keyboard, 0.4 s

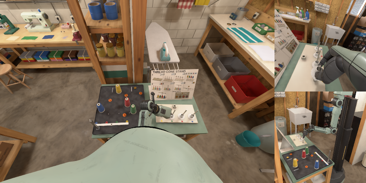R 214 799 377, 14 93 35, 95 -2 -32, 9, tips 20 36 148, 21 74 149, 9 54 76, -14 51 68. Base. Head 12 54. Camera 1747, 0 81 58, 100 0 0

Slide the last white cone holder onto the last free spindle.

> f54 x9
